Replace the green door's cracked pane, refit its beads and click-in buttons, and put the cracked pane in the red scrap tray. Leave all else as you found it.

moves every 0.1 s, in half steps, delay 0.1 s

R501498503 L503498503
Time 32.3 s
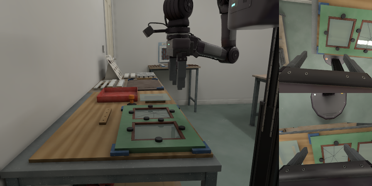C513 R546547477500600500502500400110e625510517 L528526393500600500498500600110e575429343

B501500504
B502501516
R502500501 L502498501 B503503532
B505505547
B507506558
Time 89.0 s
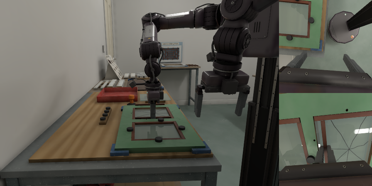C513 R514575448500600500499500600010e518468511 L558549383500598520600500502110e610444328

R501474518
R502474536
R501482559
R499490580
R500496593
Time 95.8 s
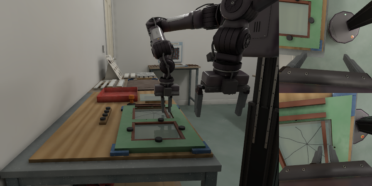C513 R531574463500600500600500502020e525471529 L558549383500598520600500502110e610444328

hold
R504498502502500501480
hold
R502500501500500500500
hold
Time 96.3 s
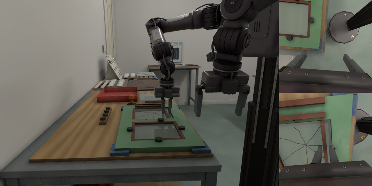C513 R531576463500600500600500502020e525471528 L558549383500598520600500502110e610444328

hold
R502498501
hold
R503490499
R504480500
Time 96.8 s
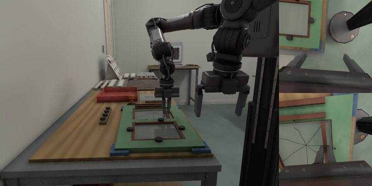C513 R531575463500600500600500502010e525471528 L558549383500598520600500502110e610444328

R515474500
R528476501
R536484502
R540494502
R537504500
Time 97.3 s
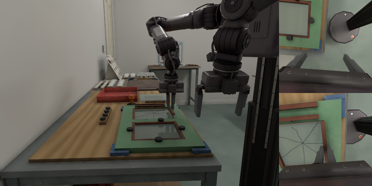C513 R537570463500600500600500502010e525470529 L558549383500598520600500502110e610444328

R530512502
R517516501
R506514500
R502508501
hold
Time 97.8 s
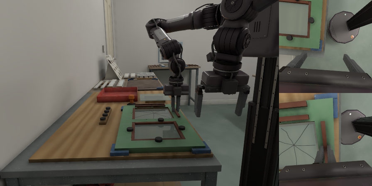C513 R542573464500600500600500502010e525473528 L558549383500598520600500502110e610444328

hold
R502500501500500500510
hold
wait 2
R500494500
R496486498
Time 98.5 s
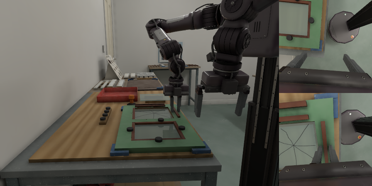C513 R542574464500600500600500502020e525473528 L558549383500598520600500502110e610444328

R485478500499500497500
R468476500500500496500
R446482499500500494500e499480502
R426490500500500489500e497480497
R414496499500500489500
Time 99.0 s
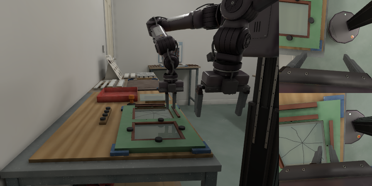C513 R535569463503600500600497502020e525469530 L558549383500598520600500502110e610444328

R408498498500500489500
R408500498500500489500
R410500497500500489500
R418502498500500489500
R431504499501500492500
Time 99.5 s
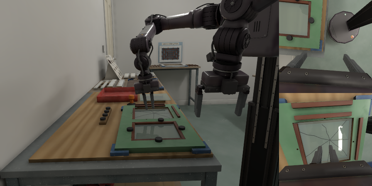C513 R509569463515599500599485502020e523468525 L558549383500598520600500502110e610444328

R450510501500500496500
R470514500501500498500
R487516501
R497518501500500500500
R502514501
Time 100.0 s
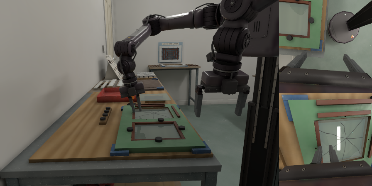C513 R497572463520598501598480502020e520469516 L558549383500598520600500502110e610444328

hold
R506510500
R511510500e500498496
R515510500
R522508500
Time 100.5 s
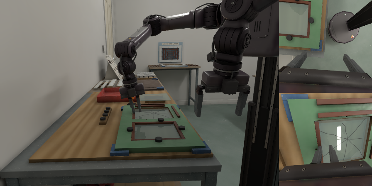C513 R496573463519598500598481502020e520469516 L558549383500598520600500502110e610444328

R525508502
R527510503
R525510502
R524510504
R522506505
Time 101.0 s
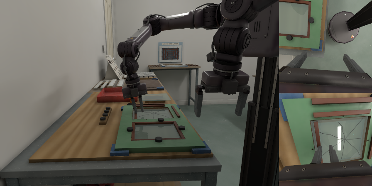C513 R500573462518598500598482502020e520469518 L558549383500598520600500502110e610444328

R518500503
R508494501500500500500
R497488501500502506500
R489488500501502513500
R483494499500500522500
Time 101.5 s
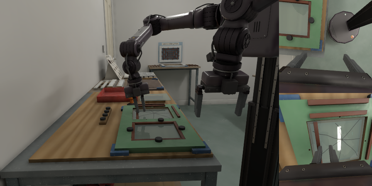C513 R501572463517599500599483502020e521469520 L558549383500598520600500502110e610444328

R481498499499500523500
R485500500499500519500
R492500499500500511500
hold
hold
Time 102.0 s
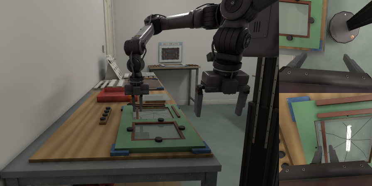C513 R497572463501600500600499502020e522468523 L558549383500598520600500502110e610444328

hold
hold
R502506501
R502514501
R502518501
R503514499
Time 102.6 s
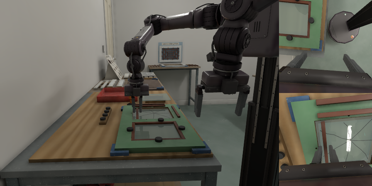C513 R497574463501600500600499502020e522469523 L558549383500598520600500502110e610444328

R503508499
hold
hold
R504498502499500502480
hold
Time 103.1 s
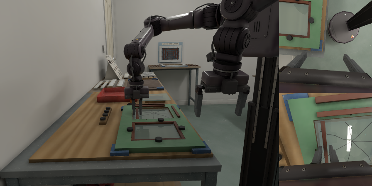C513 R497576462501600500600499502020e522470522 L558549383500598520600500502110e610444328

R502498501500500500500
hold
hold
hold
R502496501
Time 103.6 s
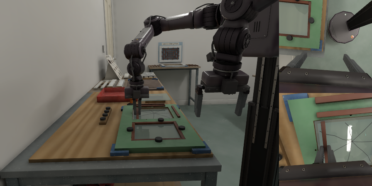C513 R497576463500600500600500502010e522470522 L558549383500598520600500502110e610444328

R502488501
R500480500
R489476500
R477476499
R468482500
